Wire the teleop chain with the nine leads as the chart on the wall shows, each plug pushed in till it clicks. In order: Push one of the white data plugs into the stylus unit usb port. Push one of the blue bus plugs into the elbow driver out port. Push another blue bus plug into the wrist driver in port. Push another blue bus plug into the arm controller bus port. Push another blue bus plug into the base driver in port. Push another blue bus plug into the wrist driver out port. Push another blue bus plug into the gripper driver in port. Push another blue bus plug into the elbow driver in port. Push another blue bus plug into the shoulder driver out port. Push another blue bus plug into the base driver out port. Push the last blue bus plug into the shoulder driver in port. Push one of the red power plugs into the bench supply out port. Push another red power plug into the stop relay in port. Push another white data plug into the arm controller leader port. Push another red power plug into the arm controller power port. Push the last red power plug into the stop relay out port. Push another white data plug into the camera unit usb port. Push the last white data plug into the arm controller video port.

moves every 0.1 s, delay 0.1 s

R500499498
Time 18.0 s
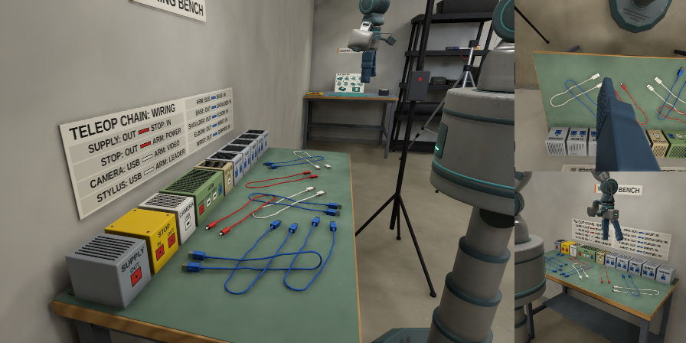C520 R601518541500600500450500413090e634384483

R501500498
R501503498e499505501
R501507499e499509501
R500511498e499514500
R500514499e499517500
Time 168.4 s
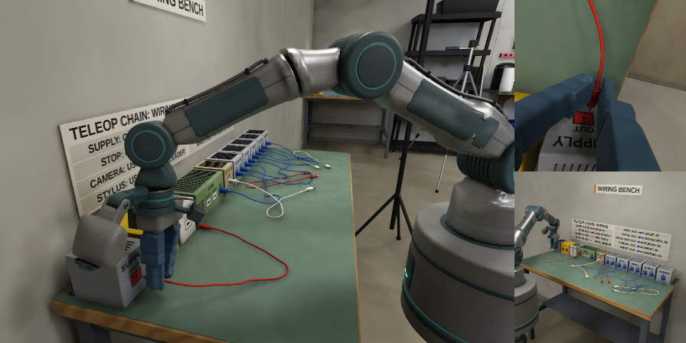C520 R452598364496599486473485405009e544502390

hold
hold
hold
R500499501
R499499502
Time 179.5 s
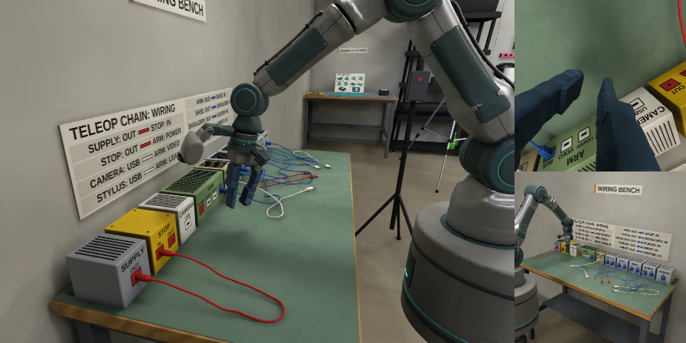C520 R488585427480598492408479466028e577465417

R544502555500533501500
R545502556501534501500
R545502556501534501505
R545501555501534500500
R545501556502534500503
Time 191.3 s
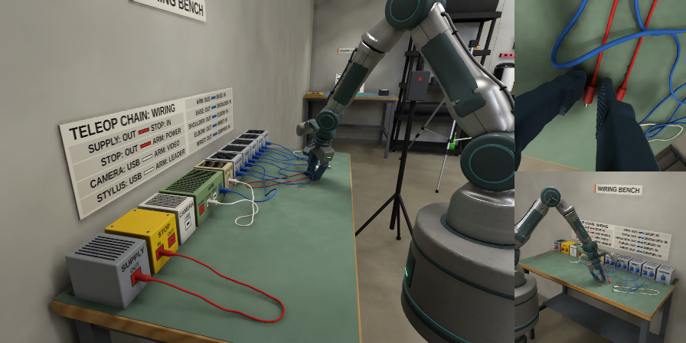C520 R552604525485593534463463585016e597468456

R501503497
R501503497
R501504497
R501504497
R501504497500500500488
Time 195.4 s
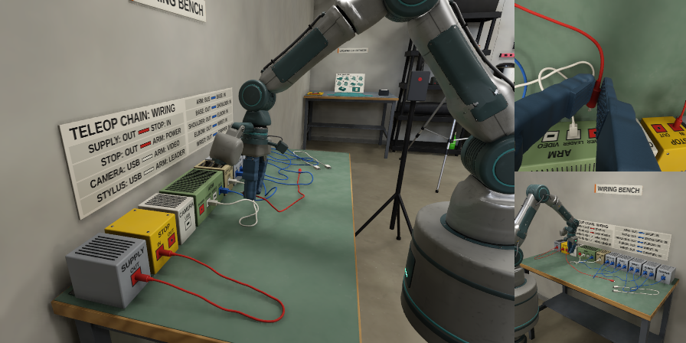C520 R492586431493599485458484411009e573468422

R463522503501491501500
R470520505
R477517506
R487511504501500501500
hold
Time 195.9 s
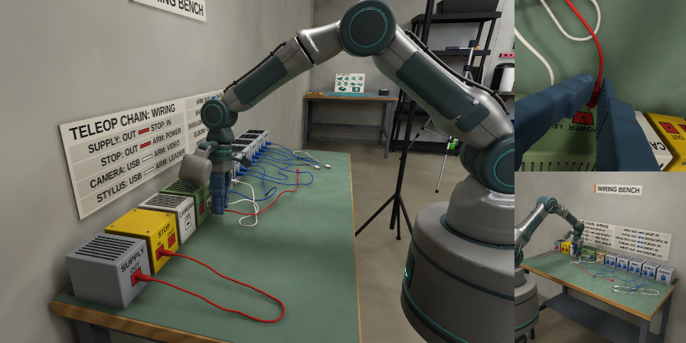C520 R472597433496599485473485405009e555486424

hold
hold
hold
hold
hold
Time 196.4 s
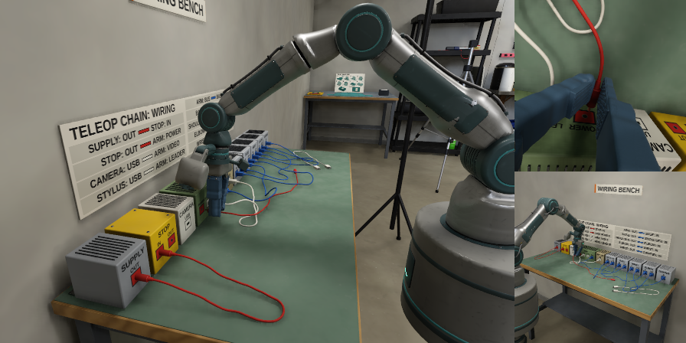C520 R471598433496599486473485405009e555486424

R502499501
hold
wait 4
R500498502
R498498503
R496499503
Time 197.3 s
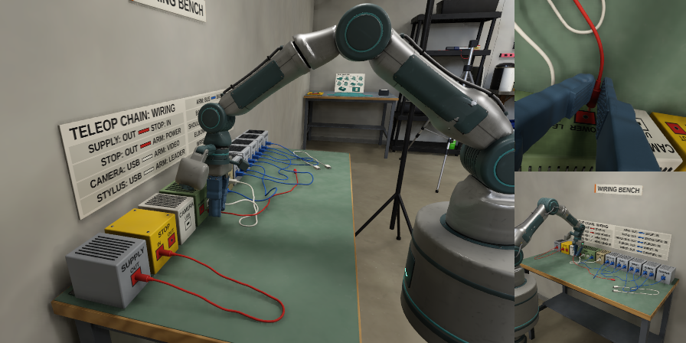C520 R471598434496599486473485405009e555486425

R495499503
R496498502
R496498502
R496498502
R495498502
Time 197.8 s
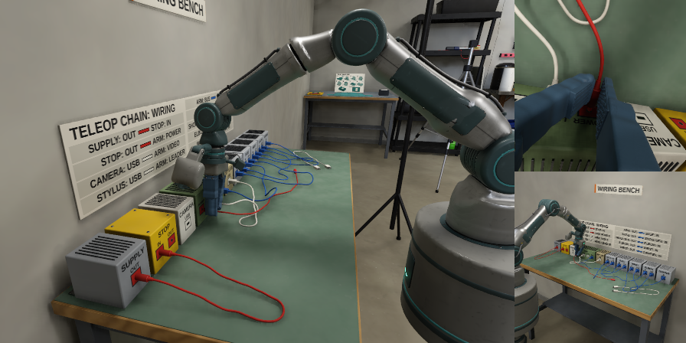C520 R468598435496599486473485405009e553488425

R494498502
R493498503
R493499503
hold
hold
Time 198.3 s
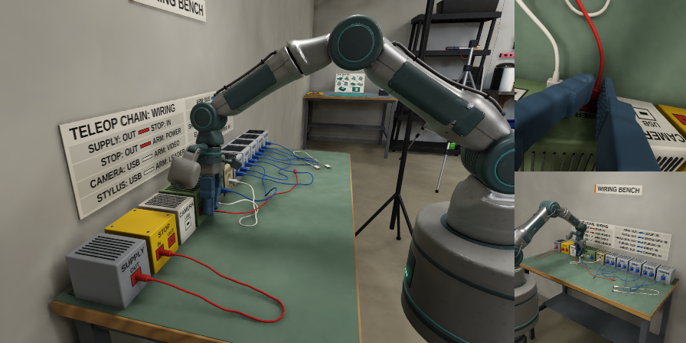C520 R467598435497599486473485405009e552491426

R499499501
R501499501500500501514
R501499501500500501507
hold
hold
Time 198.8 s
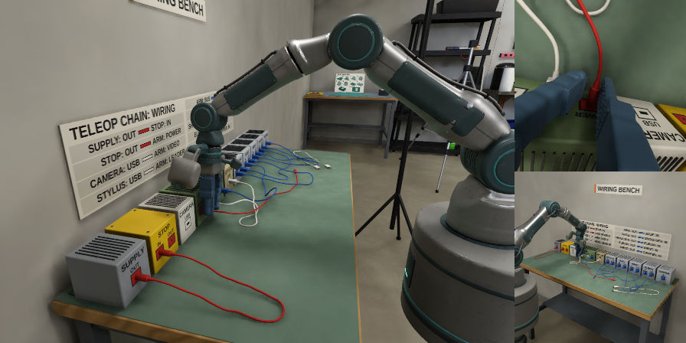C520 R466598435496599486473485405023e552490425

R502498501
hold
hold
hold
R502495500
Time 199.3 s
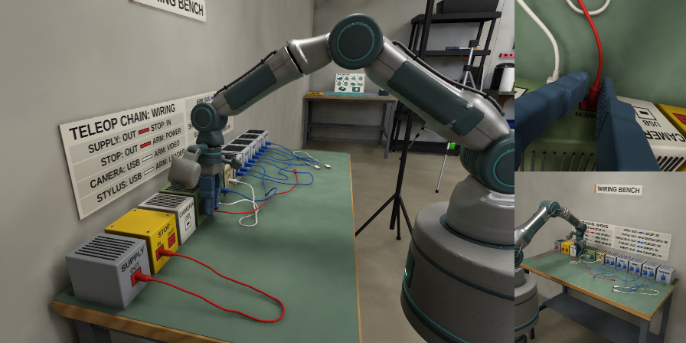C520 R466598435495599486473485405017e552490425

R505478500
R510462503500502500503
R520463518499508500500
R530476536497514501505
R536489549496518501500
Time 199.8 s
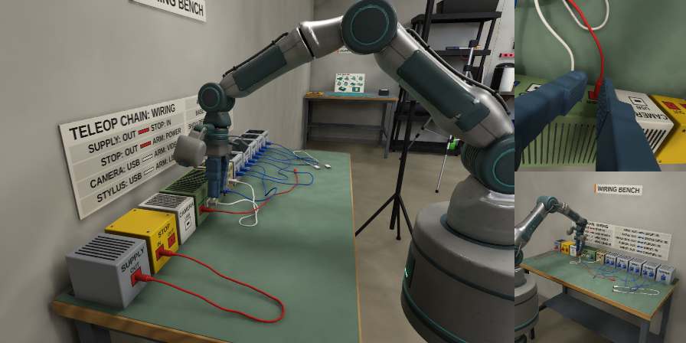C520 R472585440494599485466484407022e559482426

R538497554496521501500
R539502556497522501500
R540502557498522502504
R540501557498521502500
R540501557498521502503
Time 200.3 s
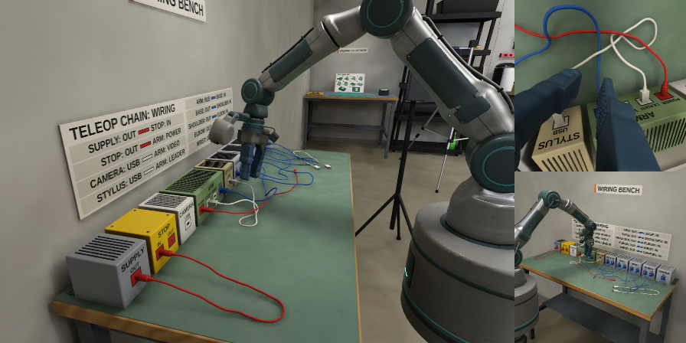C520 R493585470484597483434476429026e574473439

R539502557498522503500
R539502557498522503500
R539502557499521502500
R539502557499521502504
R539502556499522503500
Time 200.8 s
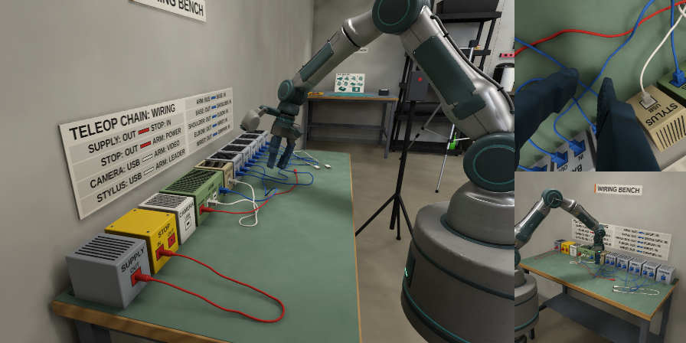C520 R516587504471595488411469466033e589471454

R539502557500522503503
R538502557501521503500
R536505554501520503500
R529515543501516502500
R521523530501512502500
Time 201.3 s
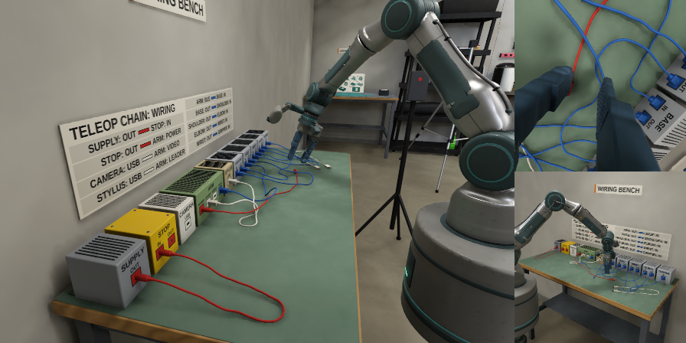C520 R536591533463593499407463500036e599474466

R510517515501506501500
R503505504501502500500
hold
hold
hold
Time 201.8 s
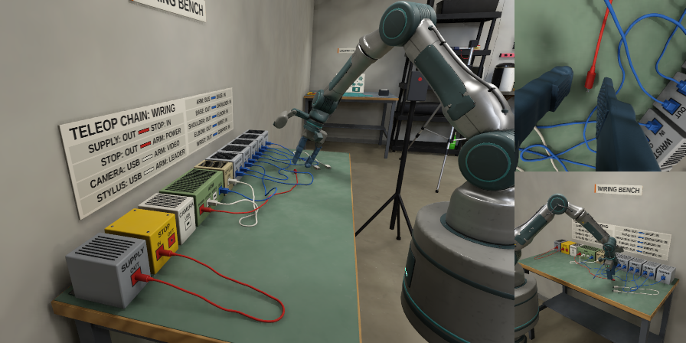C520 R539595537462593502408462505036e600476469

hold
R499498498
R499498497
hold
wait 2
R497509498500498500484
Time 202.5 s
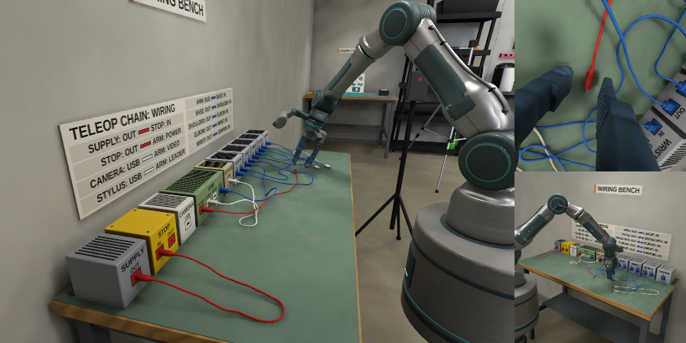C520 R539595536462593502407462505036e599476469

R493518497500496500500
R494519498
R498513498
R501508498
R501506498500499500494
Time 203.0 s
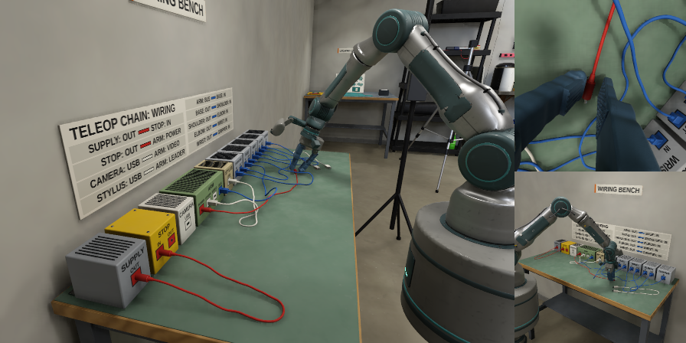C520 R537603536463593500407463502020e597480472

R501504499
R502503499
R503503499
R503503499
R502503499
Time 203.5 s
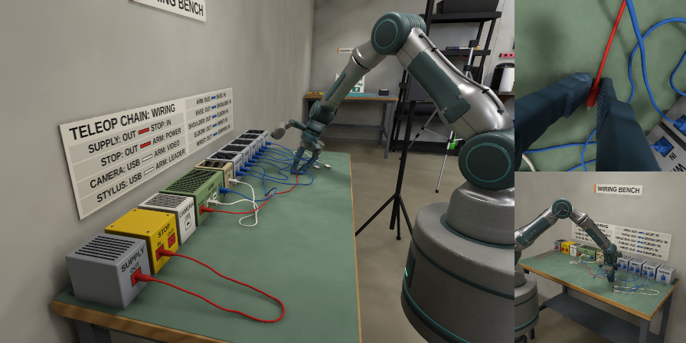C520 R537606536463593500407463501012e597482473

hold
R502503499500501500488
hold
hold
hold
